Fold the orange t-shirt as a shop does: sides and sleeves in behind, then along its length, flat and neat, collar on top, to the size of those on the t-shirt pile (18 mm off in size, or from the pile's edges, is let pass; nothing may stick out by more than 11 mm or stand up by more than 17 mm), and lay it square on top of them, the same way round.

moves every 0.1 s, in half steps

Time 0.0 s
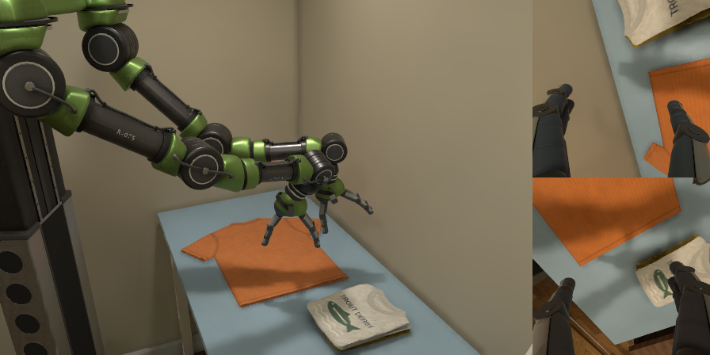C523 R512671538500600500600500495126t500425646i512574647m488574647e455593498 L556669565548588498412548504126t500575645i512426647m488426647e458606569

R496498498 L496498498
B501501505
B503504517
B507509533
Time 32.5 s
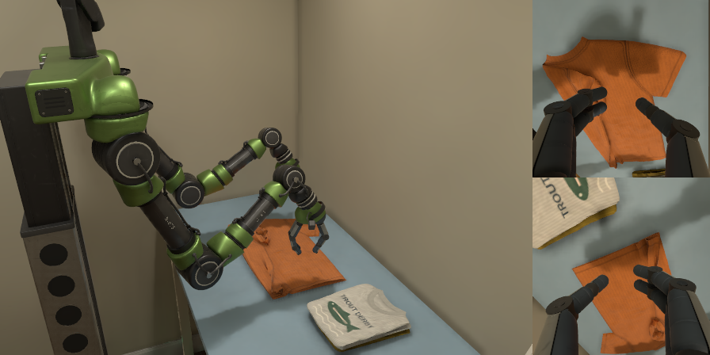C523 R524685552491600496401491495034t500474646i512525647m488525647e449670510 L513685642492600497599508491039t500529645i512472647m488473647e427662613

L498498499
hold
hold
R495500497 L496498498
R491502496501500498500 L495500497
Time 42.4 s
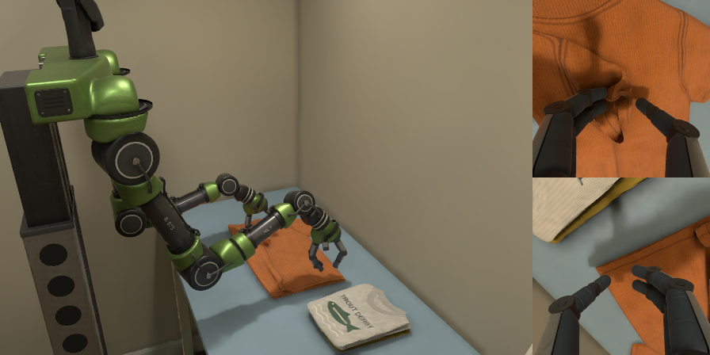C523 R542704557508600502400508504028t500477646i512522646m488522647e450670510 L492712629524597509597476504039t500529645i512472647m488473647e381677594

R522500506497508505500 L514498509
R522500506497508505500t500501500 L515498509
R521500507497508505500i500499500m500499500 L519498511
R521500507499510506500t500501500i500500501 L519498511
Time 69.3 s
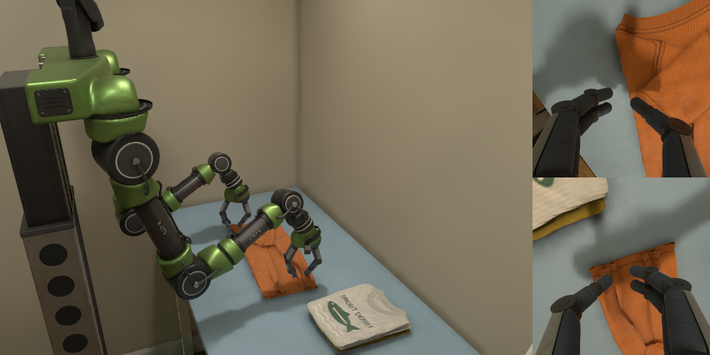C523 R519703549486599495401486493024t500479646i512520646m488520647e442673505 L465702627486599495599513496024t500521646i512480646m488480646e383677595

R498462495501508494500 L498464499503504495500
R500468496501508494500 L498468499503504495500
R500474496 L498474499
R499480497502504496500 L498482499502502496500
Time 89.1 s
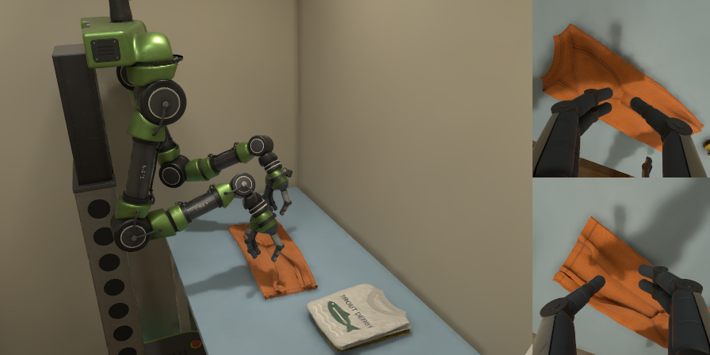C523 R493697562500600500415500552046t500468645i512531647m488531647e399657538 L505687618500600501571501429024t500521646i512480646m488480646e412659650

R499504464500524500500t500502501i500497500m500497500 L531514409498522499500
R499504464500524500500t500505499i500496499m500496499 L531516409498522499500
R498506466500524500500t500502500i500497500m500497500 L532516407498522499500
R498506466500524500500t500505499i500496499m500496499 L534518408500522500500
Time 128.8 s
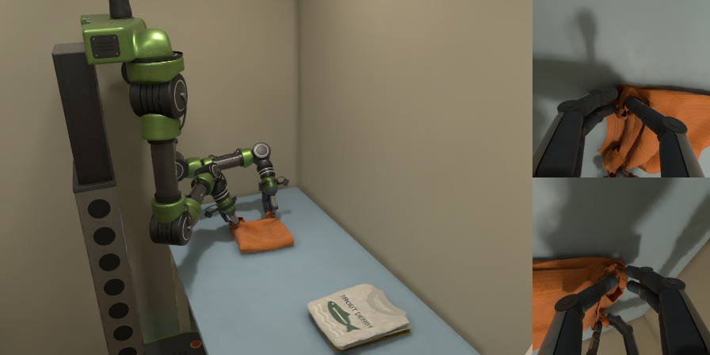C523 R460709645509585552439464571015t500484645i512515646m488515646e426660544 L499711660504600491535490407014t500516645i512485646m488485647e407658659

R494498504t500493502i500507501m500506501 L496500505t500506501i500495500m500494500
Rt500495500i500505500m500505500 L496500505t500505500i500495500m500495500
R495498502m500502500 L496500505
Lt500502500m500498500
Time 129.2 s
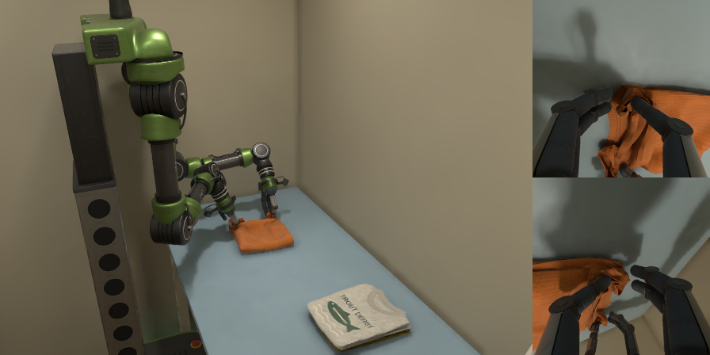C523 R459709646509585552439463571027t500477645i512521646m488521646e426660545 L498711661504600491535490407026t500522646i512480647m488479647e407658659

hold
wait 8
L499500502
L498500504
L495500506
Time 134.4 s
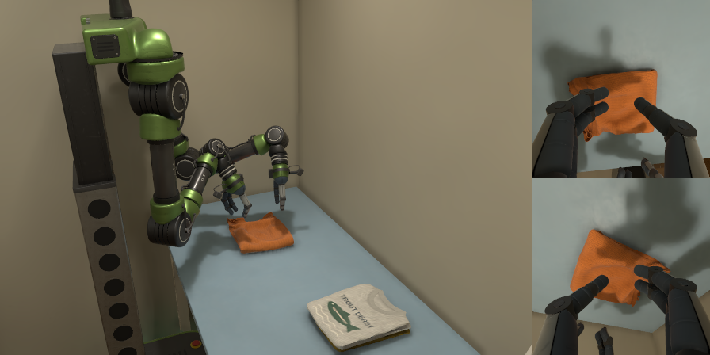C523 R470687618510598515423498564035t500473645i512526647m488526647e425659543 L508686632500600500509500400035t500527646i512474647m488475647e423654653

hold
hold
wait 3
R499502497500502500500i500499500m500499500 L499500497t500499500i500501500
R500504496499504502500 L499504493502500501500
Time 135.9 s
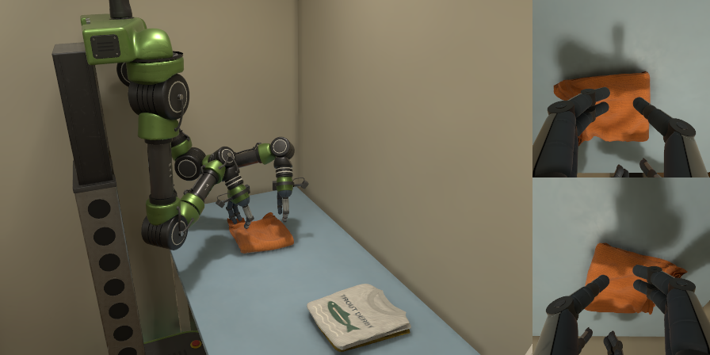C523 R473694610503599517436489576032t500475645i512524647m488524647e422659540 L510694622497600508507509401032t500525646i512476647m488476647e427652649

R510534474502518510500 L507534466507502503500
R509534476502516510500t500501500m500499500 L506534468508502502500t500499500m500501500
R508534477503514508500 L506534472508500502500
R507534481501514507500 L504534473
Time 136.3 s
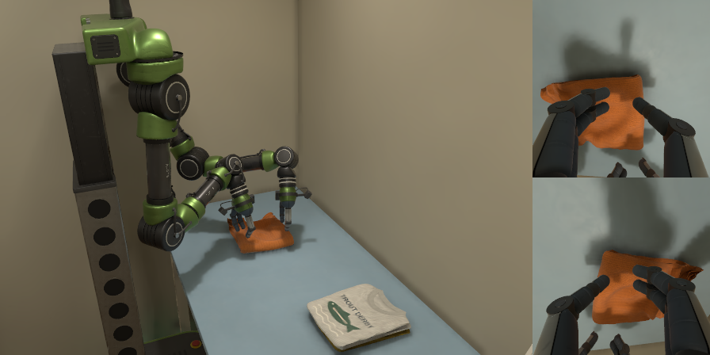C523 R475700606499598518444484582031t500475645i512524647m488523647e420659539 L512700617495599513506514401031t500525646i512476647m488476647e430650646

R505534480502512505500 L502534477505500503500
R503534484502512505500 L503534479504502502500
R504534486503510503500 L503534484504502502500
R503534488501508503500 L502534486504502500500i500501500
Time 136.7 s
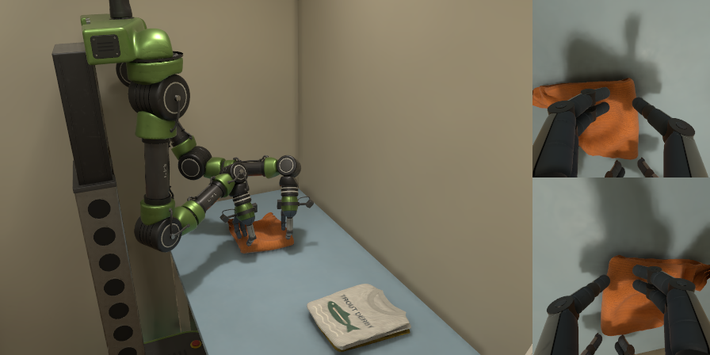C523 R476706603497598520451481585031t500476645i512524647m488523647e418658538 L513706613494598516505517402031t500524646i512476647m488477647e432649643

R502532492501506503500i500499500 L501532489
R501530494 L500528491503500499500
R500524496 L498524495
R499520497 L499520497
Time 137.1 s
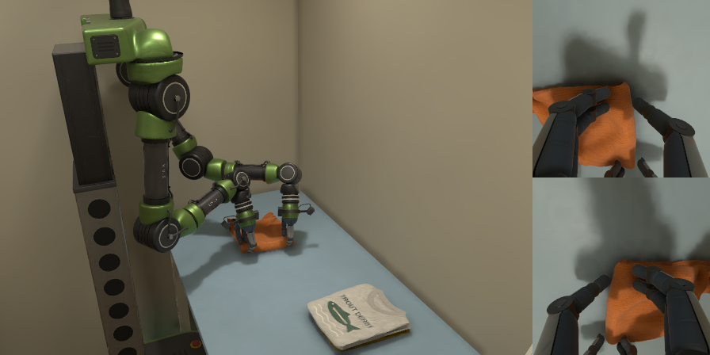C523 R476711602496598520453480586030t500476645i512523646m488523647e417658537 L513712612493598518505519402030t500524646i512477647m488477647e433649642

R498514499 L498514499500500500500
R498508499500502500500 L498508499
R497504501
hold
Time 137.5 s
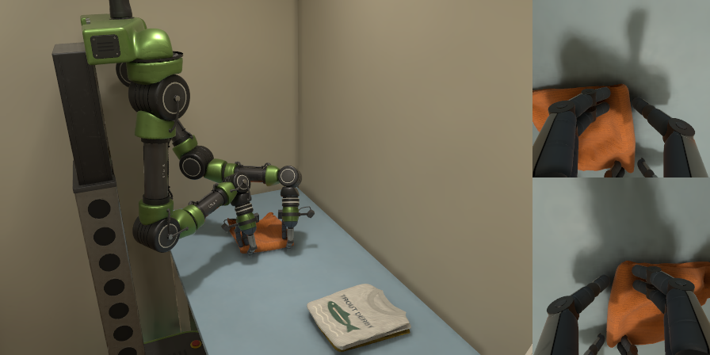C523 R476713601496598520454480587030t500476645i512523646m488523647e417658537 L513714611493598518505519402030t500524646i512477647m488477647e433648642

L499500502
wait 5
L497498501
hold
hold
R499500502 L497500501
R499504502500498500500 L497502501
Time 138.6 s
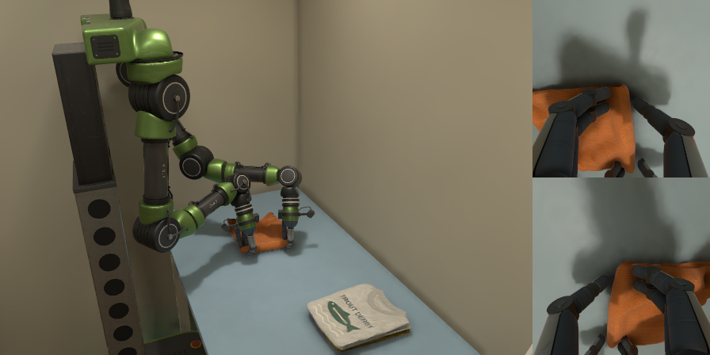C523 R476713602496598520454480587030t500476645i512523646m488523647e417658537 L513714612493598518505519402030t500524646i512477647m488477647e433648642

R500506500 L497504501
R500508500 L498506499
R500506500 L498506499
R500504500
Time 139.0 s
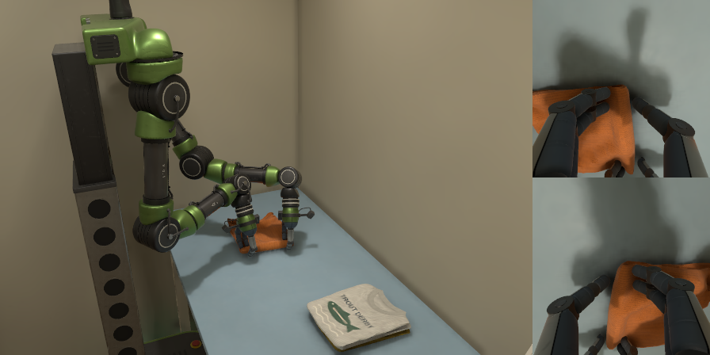C523 R477715602496598520453480586030t500476645i512523646m488523647e417658538 L513715612493598518505519402030t500524646i512477647m488477647e433648642

hold
Lm500501500
R497500501
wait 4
R498500499 L497502501
R498502499
hold
R499502502 L497502501m500501499
Li500501499
R499502502
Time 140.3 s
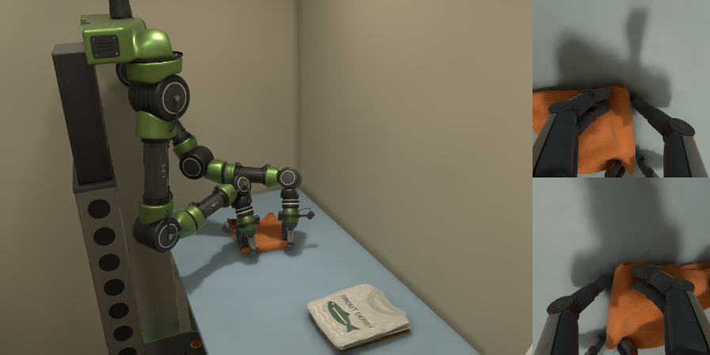C523 R477715602496598520454480586030t500476645i512523646m488523647e417658538 L513715612493598518505519402030t500524646i512477647m488477646e433648642

L497504501
hold
hold
L497502501i500500501
Lm500500501
R497504501
Lt500501500
hold
Rt500499501i500499501
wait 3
Rt500501500i500497499m500499499 Li500501500m500501500
R497502503i500498499m500498500 L498504504t500496499i500504499m500504499
R496502505m500499500 L497502505t500492498i500507498m500507498
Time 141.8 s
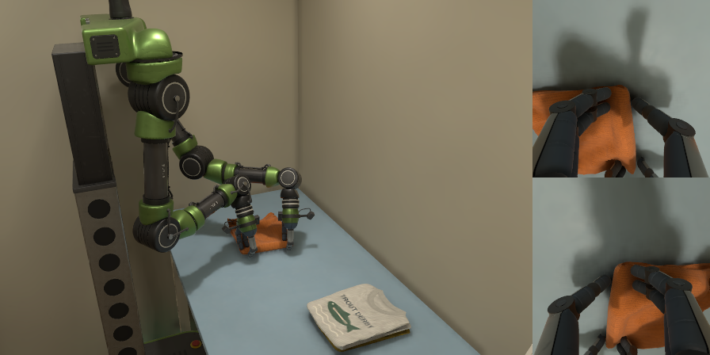C523 R477715602496598520453480586028t500477645i512521647m488522646e417658538 L513715612493598518505519402027t500522645i512479646m488478646e433648642

Rt500505499i500495499m500497500 Lt500486495i500511496m500512496
R496502505t500511497i500491498m500492498 L497500505t500486495i500512497m500512497
R496502505t500519493i500485495m500486495 L497500505t500481491i500517494m500517494
R496500505t500525488i500479492m500479492 L497502505t500485493m500514495
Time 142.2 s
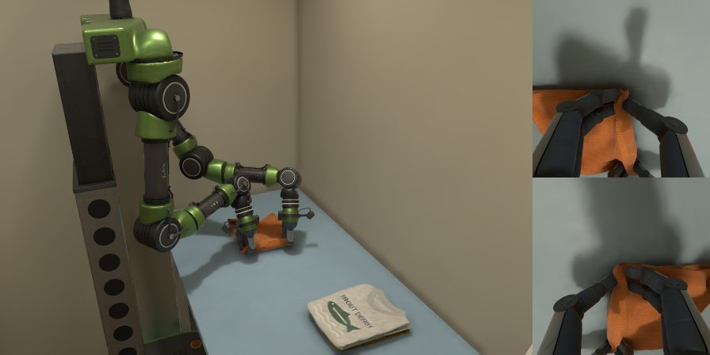C523 R476715602496598520453480586007t500489642i512512644m488514644e418658538 L513715613493598518505519402002t500509640i512489643m488489643e433648642

R496500505i500482493 Lt500488495i500512496m500512496
R496502505t500514494i500486495m500487496 L498502504t500490497i500510497m500510497
R496502505t500512494m500488496 L497502505
R496502505t500515493i500485494m500487495 L497502505t500487494i500512495m500513495
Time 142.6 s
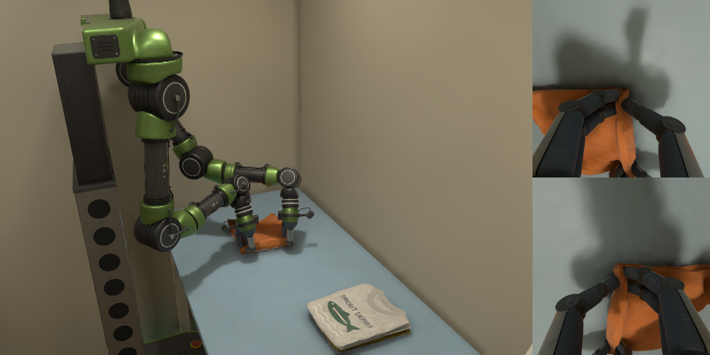C523 R476716603496598520453480586004t500490641i512511644m488512644e418658538 L513715613493598518505519402001t500508641i512490644m488490644e433649643

R496502505t500517492i500484493m500485494 L497502507t500486493i500513495
R496502505 Lt500485492i500514494m500514494
R496500505t500518491i500483493 L497502507t500483491i500515493m500515493
R495500506m500484494 L497502507i500516493m500516493
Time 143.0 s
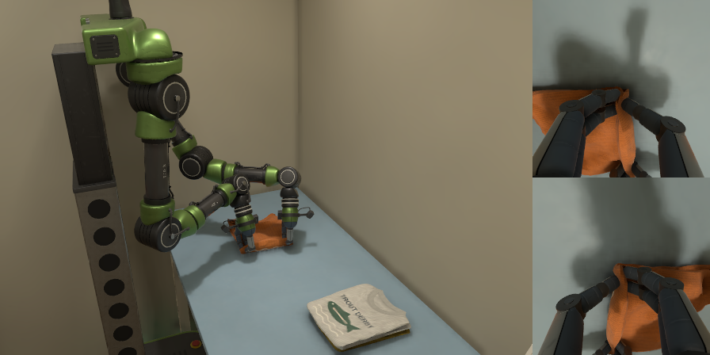C523 R475715604496598520454480586003t500491641i512510645m488511644e418658538 L513715614493598518505519402000t500508641i512491644m488491644e432649643

R497502507m500484493 L498504508t500482491
R497502507 L498502508
R495502506t500519490i500482492
L497502507
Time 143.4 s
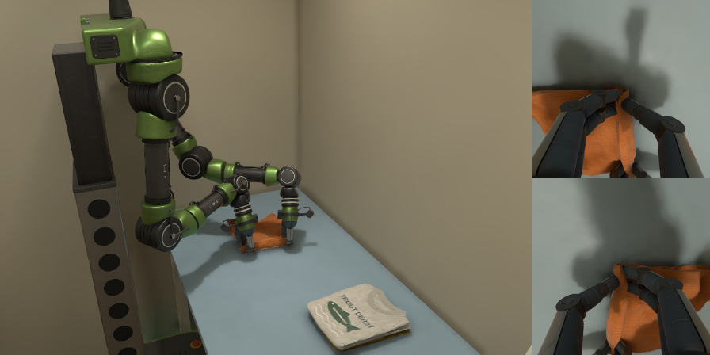C523 R475716605496598520454480586003t500490642i512510645m488511644e419659538 L513715615493598518505519402000t500508641i512491644m488491644e432649643

L497502505
hold
Rm500484493
L498504504
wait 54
R497498503500498500500 L498498504498500499500
R498492504499498497500 L498494504
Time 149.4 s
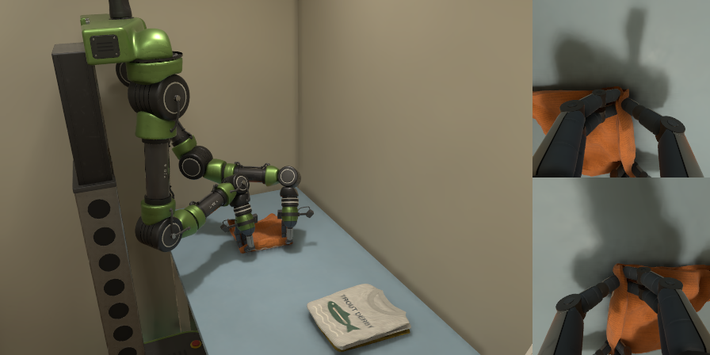C523 R475715605496598521453480586003t500490642i512510645m488511644e419659538 L513715615493598518505518402000t500508641i512491644m488491644e432649644

R497482505499496497500 L497484505496498498500
R497472505498496495500 L497472507496498498500t500482490m500516493
R495462506497494492500 L497460507496498498500
R495454506498492490500 L497452507495498497500
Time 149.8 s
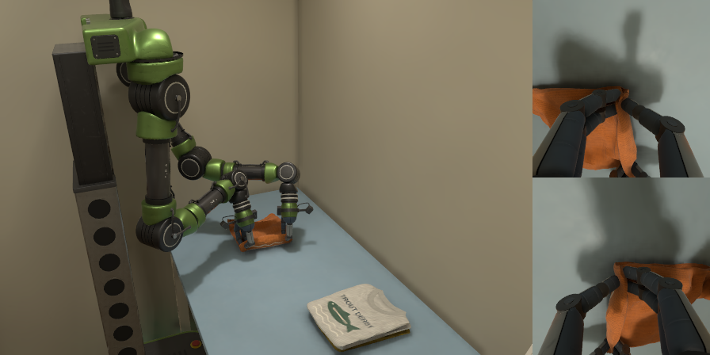C523 R475711606498598520451482585003t500491642i512510645m488511644e419659538 L512712616494599516506516402000t500508641i512491644m488491644e431650645

R495448506498492490500 L497448507495496497500
R495446506497492492500 L496446509495496497500
R494446508495492491500 L496446509495496497500
R496448509495492491500 L498448508495496497500
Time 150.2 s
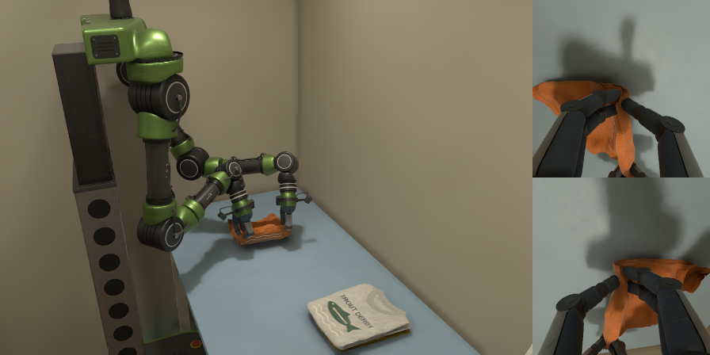C523 R474703607502598518446486583003t500491642i512510645m488511644e420659538 L512703617495599513508513401000t500508641i512491644m488491644e429651646

R497454507495492491500 L497452507495496497500
R496460505497492492500 L497458505
R497470503498494495500 L496468505496498498500
R497480501500496496500 L498478504
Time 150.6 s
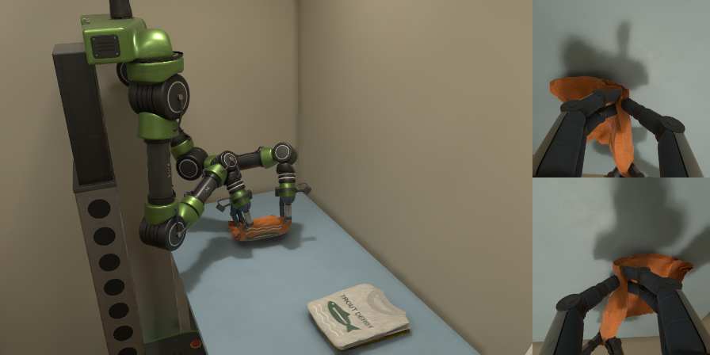C523 R474696608506599516442491581003t500491642i512510645m488511645e421659539 L512696618496599510510510401000t500508641i512491644m488491645e428651647

hold
hold
R497498501
hold
hold
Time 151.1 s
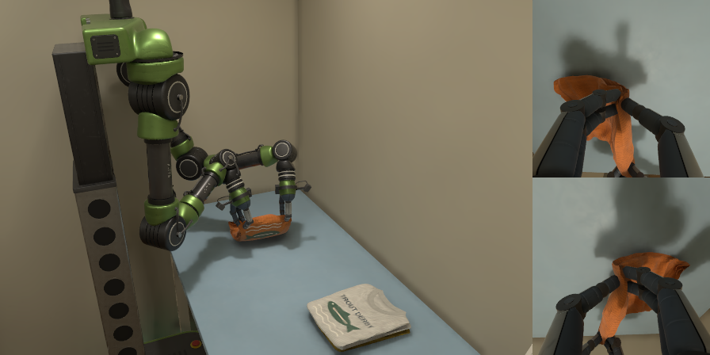C523 R474695608507598516441491580003t500491642i512510645m488511645e421659539 L512694619496599509510510401000t500508641i512491644m488491645e428651647

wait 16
R498494499499498497500 L498494499
R497488501500496496500 L497490501499498497500
R497478501501494494500 L499480502497496497500
R497470503502490492500 L498470504495496496500
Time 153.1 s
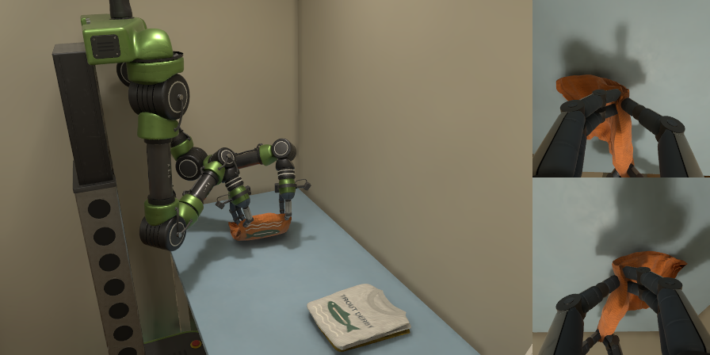C523 R474692608509598516439492579003t500491642i512510645m488511645e422659538 L512692619497600509512509401000t500508641i512491644m488491645e428651647

R498458504501486487500 L499458506492494494500
R500450504500482485500 L500450509490492493500
R504440506499478482500 L502440510489490490500
R506434505498476479500 L506434511489488490500
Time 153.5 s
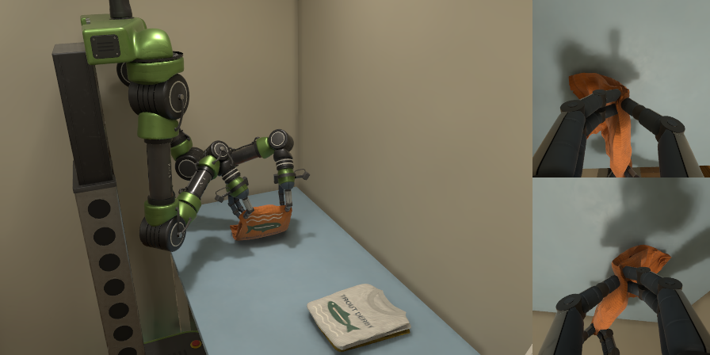C523 R475684609515597518430498572003t500491641i512510645m488511645e422659537 L513684620502600503516503401000t500508641i512491644m488491645e427652648

R509430504498474481500 L507432514489486490500
R512432503495474482500 L509432515489486490500
R514434502494474484500 L511434514491486491500
R517436501492476488500 L513436515491486491500
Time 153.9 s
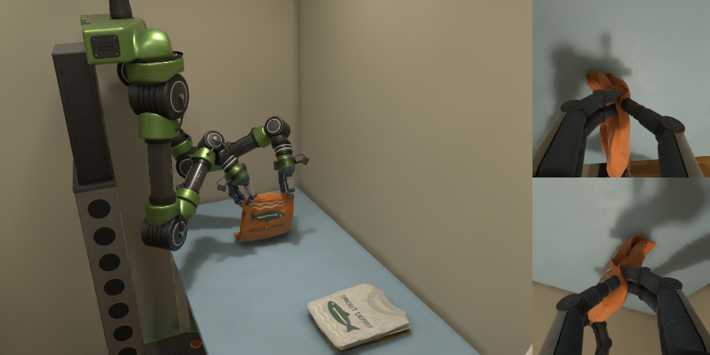C523 R478672609522596518421507560002t500491641i512510645m488511645e423659538 L515673622507600497524495403000t500508641i512492644m488491644e427652650

R522438499492476490500 L516438518493486490500t500482490
R528440497491478491500 L516440523493484490500
R533444495491478491500 L519442526493484490500
R536448494491478491500 L520446529493484492500
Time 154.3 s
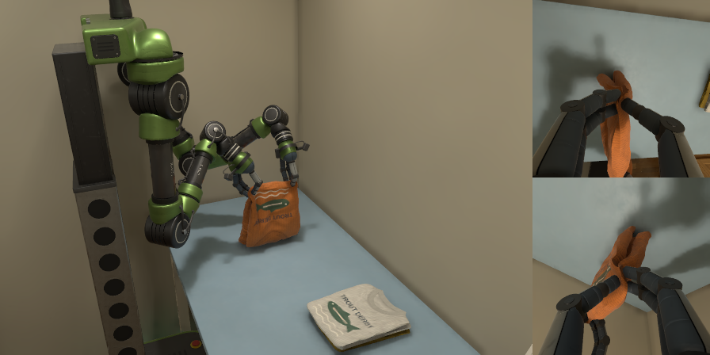C523 R483662609524596516414514549002t500491641i512510645m488511645e424659543 L518663626513599493533490406000t500508641i512492644m488491644e429651651

R538452493490478493500 L520452529493484492500
R541458493490478493500 L519458531493484492500
R545462492490478493500 L517464530493482492500
R548466491489480495500 L517468530493482492500
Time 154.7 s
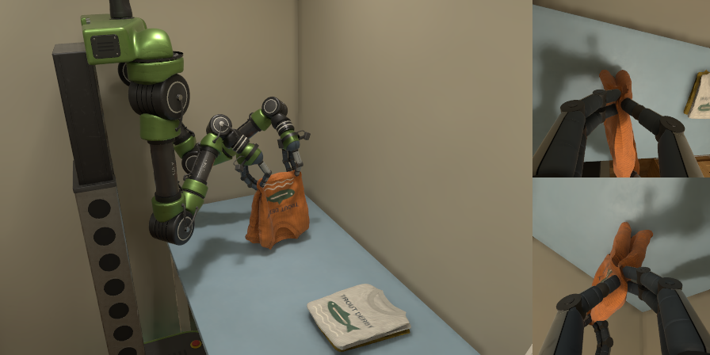C523 R491656607526596514409519536002t500491641i512510645m488511645e426660548 L522656631518598490541484410000t500508641i512492644m488491644e432650653

R552468493489480495500 L516470532492482494500m500516492
R554472492488482497500m500483492 L516472532492482494500
R554476492490482498500 L515478529493484497500
R550482492492484498500 L512482526493484497500
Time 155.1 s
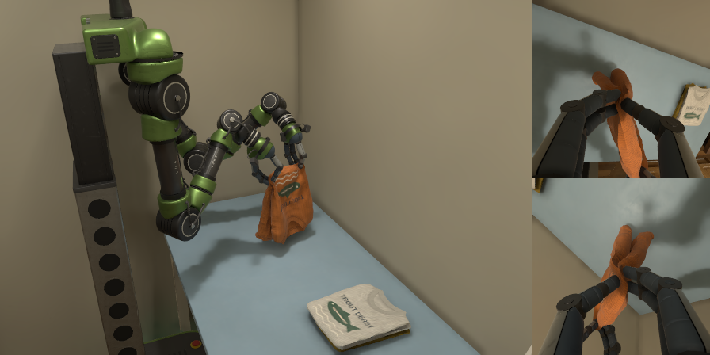C523 R500651606525596510406522525002t500491641i512510645m488511645e430660554 L525651636521597488549478416000t500507641i512492644m488491644e432649655

R543486493494488499500 L509488519495488497500
R536490494494490499500 L506490516497490497500
R524492496 L502494510499492497500
R514496498 L499496506498494499500
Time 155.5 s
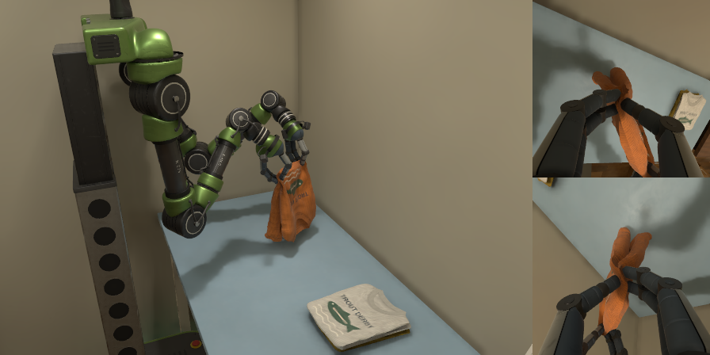C523 R506650605525597509404523519002t500491641i512509645m488511645e433659557 L526650638523596487554476419000t500507641i512492644m488491644e433649656

R507496499498498499500
hold
hold
hold
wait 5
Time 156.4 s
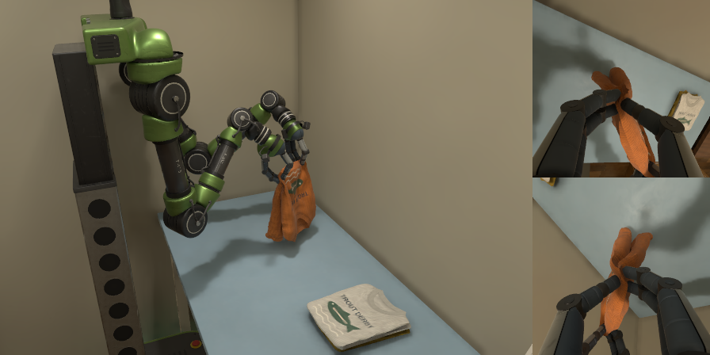C523 R507650605525597508404523518002t500491641i512509645m488511645e434659558 L526650639523596487555476420000t500507641i512492644m488491644e432649657

B500499500
B498494500
B496488500
L500498496 B494481500
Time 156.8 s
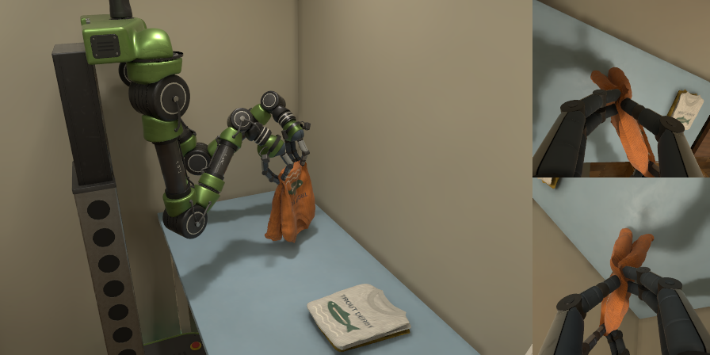C523 R507650603525597508404523518002t500491641i512509645m488511645e434659555 L526650636523596486555475420000t500507641i512492644m488491644e433649654

B492474500
B490467500
B488462500
B486457500
